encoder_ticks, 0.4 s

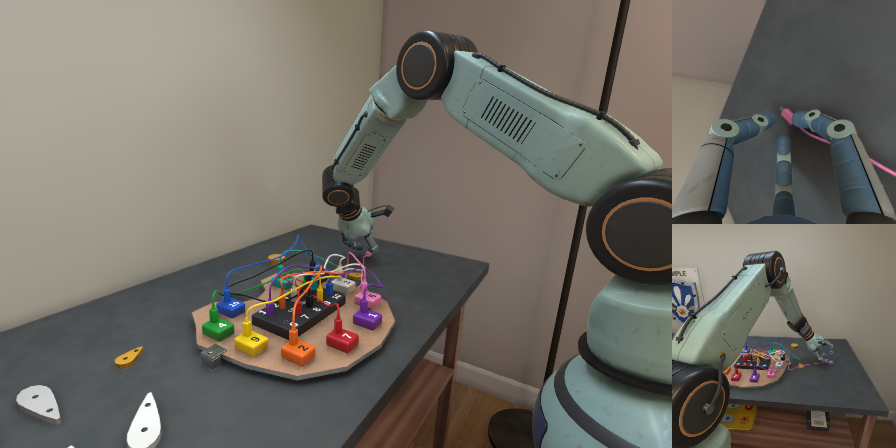R joints 17 44 85 -60 43 -63, 527 -335 800, 3 -67 -75, -4 74 -67, 22, tips 0 -19 147, 17 10 147, -17 10 146. Torso joints 189. Base. Camera 34 569 1143, 53 -80 -27, -83 -56 3
2240,2547,3012,1371,2537,1330,22,0,-19,147,17,10,147,-17,10,146,189,0,0,2048

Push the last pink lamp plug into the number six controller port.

2254,2575,3002,1350,2511,1339,23,0,-19,147,17,10,147,-17,10,147,189,0,0,2048
